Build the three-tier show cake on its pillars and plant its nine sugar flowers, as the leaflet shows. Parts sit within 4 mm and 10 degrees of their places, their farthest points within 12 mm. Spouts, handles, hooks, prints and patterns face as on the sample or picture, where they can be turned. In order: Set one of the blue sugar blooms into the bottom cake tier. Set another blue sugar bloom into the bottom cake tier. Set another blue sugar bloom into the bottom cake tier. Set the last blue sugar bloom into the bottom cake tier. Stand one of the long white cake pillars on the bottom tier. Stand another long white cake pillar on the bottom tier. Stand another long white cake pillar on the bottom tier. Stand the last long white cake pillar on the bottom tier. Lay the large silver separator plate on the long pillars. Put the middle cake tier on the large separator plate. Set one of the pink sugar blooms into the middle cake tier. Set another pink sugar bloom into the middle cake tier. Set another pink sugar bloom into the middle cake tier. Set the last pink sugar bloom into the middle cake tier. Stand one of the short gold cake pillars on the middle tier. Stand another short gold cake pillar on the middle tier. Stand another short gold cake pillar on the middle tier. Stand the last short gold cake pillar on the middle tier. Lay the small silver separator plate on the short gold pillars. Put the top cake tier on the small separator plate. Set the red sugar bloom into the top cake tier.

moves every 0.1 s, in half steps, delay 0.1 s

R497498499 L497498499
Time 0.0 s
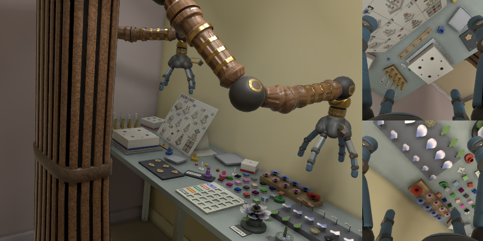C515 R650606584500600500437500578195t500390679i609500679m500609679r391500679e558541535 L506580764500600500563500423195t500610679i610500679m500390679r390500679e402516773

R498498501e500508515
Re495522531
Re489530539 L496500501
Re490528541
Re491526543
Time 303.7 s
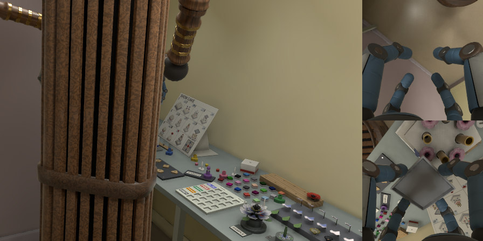C515 R471598744500600500580500560082t500450679i551500678m500552679r449500678e502540642 L368583681500600500557500418060t500540679i540500679m500460679r461500679e293485615

R429454546503506501500
R446464534
R469476521
R488488508501500502500
hold
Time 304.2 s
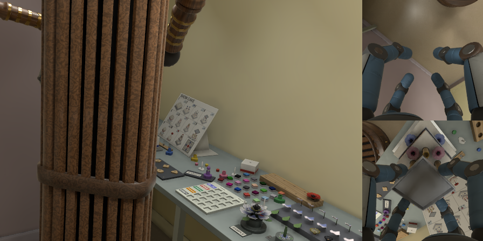C515 R456589754500600500582500557082t500450679i551500678m500552679r449500678e492528655 L368583681500600500557500418060t500540679i540500679m500460679r461500679e293485614

hold
hold
R500506500
R499518503
R497536505
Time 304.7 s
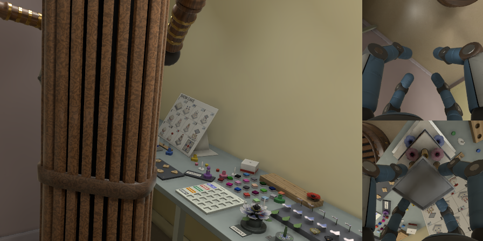C515 R455590755500600500582500557082t500450679i551500678m500552679r449500678e492527656 L369583681500600500557500418060t500540679i540500679m500460679r461500679e293485614

R497546505502502499500
R501540502
R501526497
R503510495
hold
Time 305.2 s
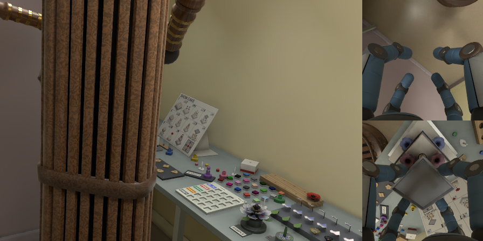C515 R455600756500600500583500556082t500450679i551500678m500552679r449500678e491525657 L368583681500600500557500418060t500540679i540500679m500460679r461500679e293485614

hold
hold
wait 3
R503494497
hold
hold
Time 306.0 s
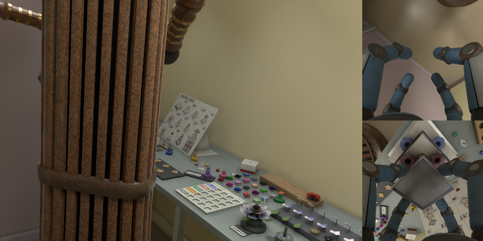C515 R455600756500600501582500557082t500450679i551500678m500552679r449500678e491526657 L368583681500600500557500418060t500540679i540500679m500460679r461500679e293485614

R501498497
hold
R501502496
R503514495
R503520495498502501500
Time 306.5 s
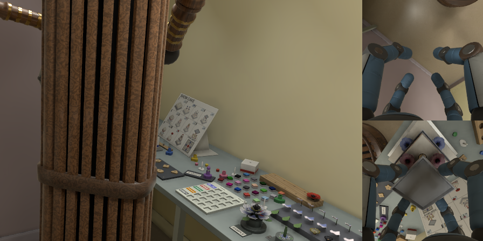C515 R455601756500600501582500557082t500450679i551500678m500552679r449500678e491526657 L368583681500600500557500418060t500540679i540500679m500460679r461500679e293485614

R501518496
R501516497
R503516495
R503514495
hold
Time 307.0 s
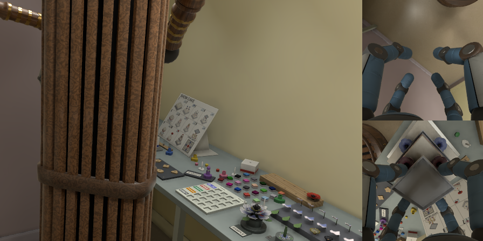C515 R455606756500600500583500556082t500450678i551500678m500552678r449500678e491524658 L368583681500600500557500418060t500540679i540500679m500460679r461500679e293485614

hold
hold
R503502495t500510497i485501496m500484496r515500496
R503498495t500504499i495500499m500495499r505500499
R503498495t500499500i501500500m500501500r499500500
Rt500499500i501500500m500501500r499500500
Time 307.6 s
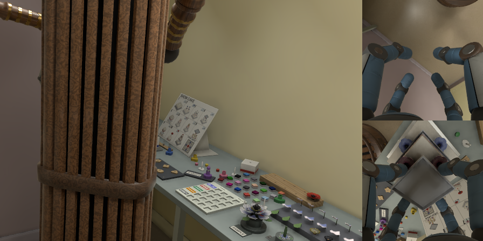C515 R455606756500600500583500556083t500449678i552500678m500552678r449500678e491524658 L368583681500600500557500418060t500540679i540500679m500460679r461500679e293485615

Rt500498500i502500500m500502500r498500500
Rt500498500i502500500m500502500r498500500
Rt500495500i505500500m500505500r495500500
R503498497t500495500i505500500
Ri503500500m500503500
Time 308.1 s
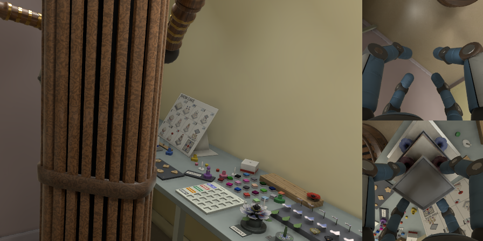C515 R455606756500600500583500556093t500444679i557500678m500557679r444500679e491525658 L368583681500600500557500418060t500540679i540500679m500460679r461500679e293485614

Rr498500500
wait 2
R501478497
R504460494t500502500i498500500m500498500r502500500
R527458487500498500500t500503500i496500500m500496500r504500500
R551466477500494500500t500511498i484500497m500484497r516500497
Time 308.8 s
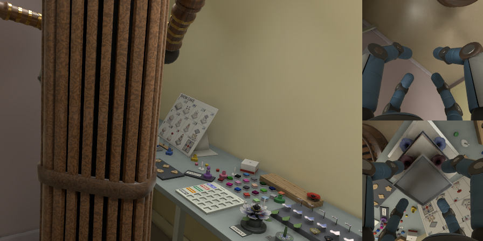C515 R455602756500600500583500556097t500442679i558500678m500558679r442500679e491526657 L368583681500600500557500418060t500540679i540500679m500460679r461500679e293485614

R578484469500494500500t500501500i499500500m500499500r501500500
R597502461500494500500t500509498i488500497m500488497r512500497
R602514459499492498500t500496501i506500502m500506502r494500502
R601522461497490499500m500505501
R600526459497490499500
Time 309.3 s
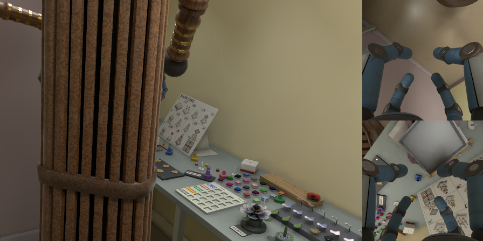C515 R476599748500600501579500561077t500450677i548500677m500548677r453500677e502538646 L369583681500600500557500418060t500540679i540500679m500460679r461500679e293485614

R598528460499490498500
R597528461500490500500
R598528460500490500500
R598528460499490498500
R597528461499490498500
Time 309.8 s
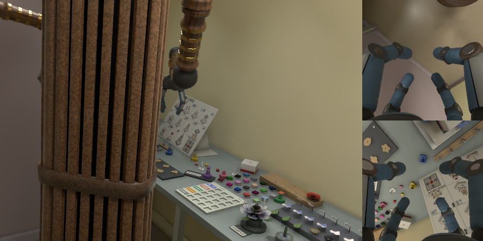C515 R503607737499600501573500569090t500445679i555500679m500555679r446500679e513547633 L368583681500600500557500418060t500540679i540500679m500460679r461500679e293485614

R597528462499490498500
R597528462499490498500
R597528461500488500500
R597528461500488500500
R597528461499490498500
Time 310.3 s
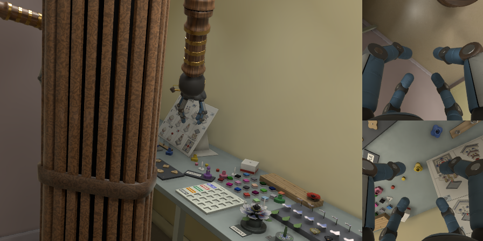C515 R530615727500600501565500576090t500445679i555500679m500555679r446500679e521552623 L368583681500600500557500418060t500540679i540500679m500460679r461500679e293485614

R597528461499490498500
R597528461500490500500
R597528462500490500500
R597528462499490498500
R597528461499490498500
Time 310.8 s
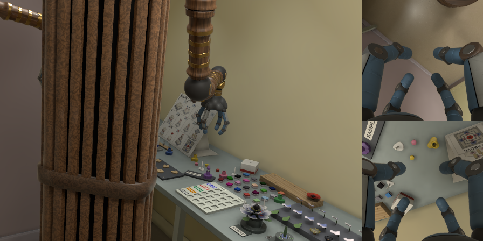C515 R556623717499600500556500583090t500445679i555500679m500555679r446500679e527553617 L368583681500600500557500418060t500540679i540500679m500460679r461500679e293485614

R597528461500490500500
R597528461500490500500
R597526461501490497500
R597526461501492497500
R595526463499494498500
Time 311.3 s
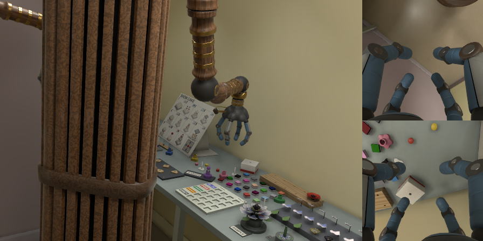C515 R583631707499600500547500588090t500445679i555500679m500555679r446500679e533553615 L369583681500600500557500418060t500540679i540500679m500460679r461500679e293485614

R588526466499494498500
R567520472
R543510482502498499500
R520502491
hold
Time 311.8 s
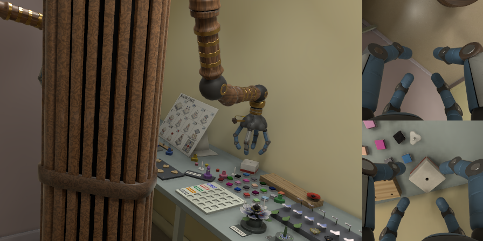C515 R604637699499600500543500590090t500445679i555500679m500555679r446500679e540551617 L369583681500600500557500418060t500540679i540500679m500460679r461500679e293485614

R499500498499500498500
hold
R502502499
R506510504
R510524511500498500500
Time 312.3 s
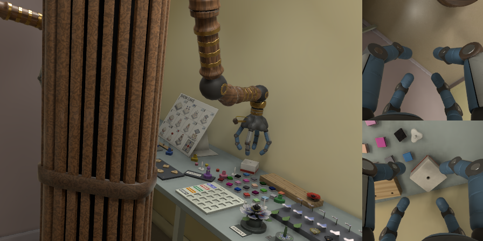C515 R604638699500600500543500590090t500445679i555500679m500555679r446500679e541551617 L368583681500600500557500418060t500540679i540500679m500460679r461500679e293485614

R512546519
R514562523500498500500
R509562514
R504552505502498499500
R501540497
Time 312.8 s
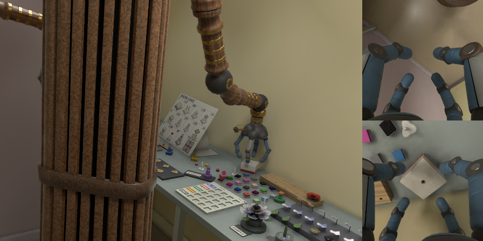C515 R607651704500600499541501591090t500445679i555500679m500555679r446500679e547546626 L369583681500600500557500418060t500540679i540500679m500460679r461500679e293485614

R501528496t500502500i497500500m500498500r503500500
R499516496t500505500i495500500m500496500r506500500
R499506498i495500500m500496500
Rt500504500i495500500m500496500r506500500
R502500499t500504500i495500500m500496500r506500500
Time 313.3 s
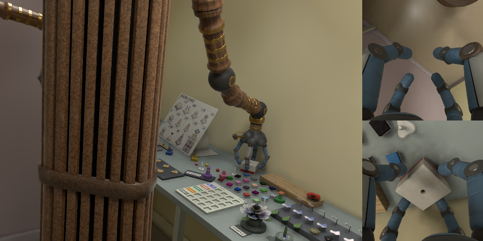C515 R607658704500600500541500591083t500449679i551500679m500552679r450500679e549544628 L369583681500600500557500418060t500540679i540500679m500460679r461500679e293485614

Rt500504500i495500500m500496500r506500500
Rt500504500i495500500m500496500r506500500
Rt500504500i499500499m500496500r501500499
Rt500504500i500500499m500501500r500500499
Rt500499500i497501499m500499500r503500499
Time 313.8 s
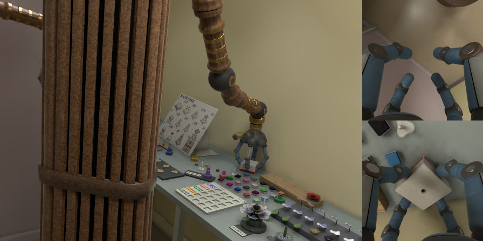C515 R607658704500600500541500591073t500455679i548499679m500548679r454500679e549544629 L369583681500600500557500418060t500540679i540500679m500460679r461500679e293485614

Rt500507497i485500496m500488496r515500495
Rt500514494i474500491m500475491r526500490
Rt500520492i468500487m500469487r532500486
Rm500471488
hold
Rm500472489
hold
R499494498r531501487
R499484498
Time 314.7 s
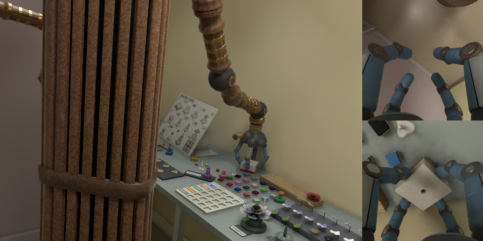C515 R607658704500600500541500591069t500457678i546499679m500546678r456500678e549544629 L369583681500600500557500418060t500540679i540500679m500460679r461500679e293485614

R499466498500498500500
R495444497500494500500
R485424500500492500500
R473410507500490500500
R460410513498486501500
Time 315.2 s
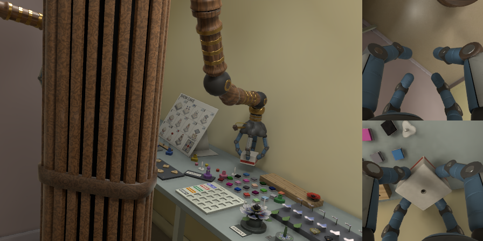C515 R604644705501600501537499593069t500457678i546499679m500546678r457500678e544548623 L369583681500600500557500418060t500540679i540500679m500460679r461500679e293485614

R445416518498486501500
R431426522499486503500
R422436525499484503500
R416446527498482501500
R411456529498482501500
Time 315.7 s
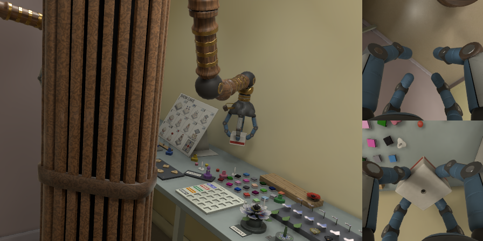C515 R586623711501600500523499597069t500457678i546499679m500546678r457500678e536551619 L368583681500600500557500418060t500540679i540500679m500460679r461500679e293485614

R409462529499482503500
R407468530501482502500
R407472530501482502500
R407474530501482502500
R407474530499482503500
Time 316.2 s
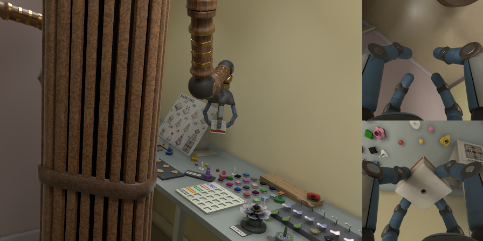C515 R560613720501600500506500600069t500457678i546499679m500546678r457500678e530552620 L368583681500600500557500418060t500540679i540500679m500460679r461500679e293485614

R405472531499480503500
R405472531501480502500
R407474530500482500500
R407474530500482500500
R407472530501480502500
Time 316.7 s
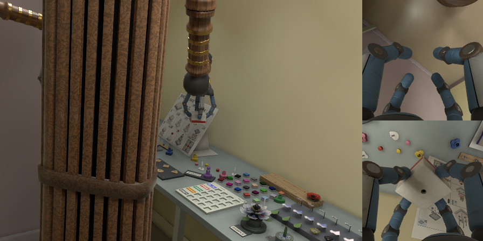C515 R533606729501600500487501599069t500457678i546499679m500546678r457500678e525550625 L368583681500600500557500418060t500540679i540500679m500460679r461500679e293485614

R407472530501480502500
R407472530501482502500
R407472530501482502500
R407472530501482502500
R407472530501482502500
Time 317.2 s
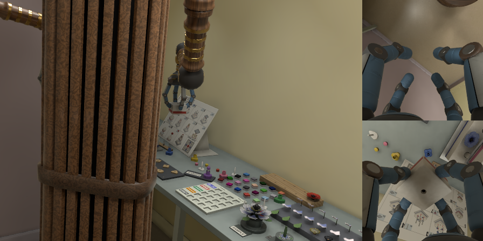C515 R506599738501600500470500595069t500457678i546499679m500546678r457500678e518546634 L368583681500600500557500418060t500540679i540500679m500460679r461500679e293485614

R407472530501482502500
R407474530500484500500
R404474529501484502500
R404476529501484502500
R407478530503486501500i469502487m499471488
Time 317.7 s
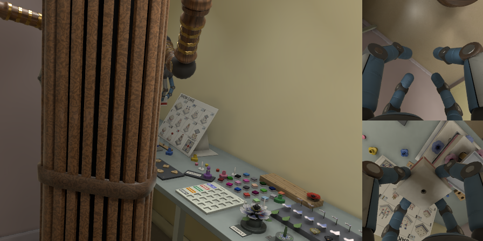C515 R479592747500600499454501589069t500457678i546499679m500546678r457500678e510538647 L368583681500600500557500418060t500540679i540500679m500460679r461500679e293485614

R407482530503486501500
R409490529501488502500
R428502523501490502500
R456512512
R482514504503496501500
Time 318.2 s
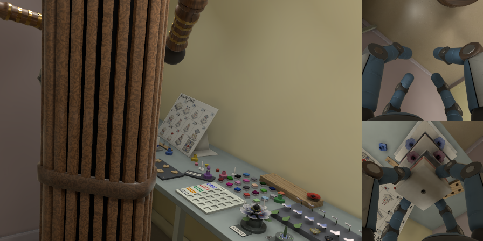C515 R456591755501600499445501583069t500457678i545500679m500546678r457500678e498525659 L368583681500600500557500418060t500540679i540500679m500460679r461500679e293485614

R497506499
hold
hold
hold
R503506497
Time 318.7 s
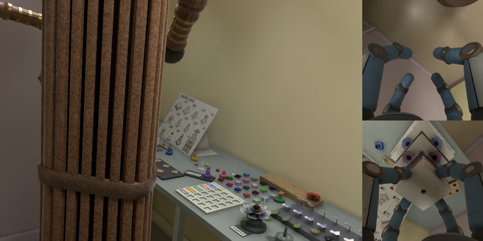C515 R454592756500600500444500583069t500457678i545500679m500546678r457500678e496524660 L369583681500600500557500418060t500540679i540500679m500460679r461500679e293485614

R504512494
R506514494i469501487
R505512496
R503512497
R501510496
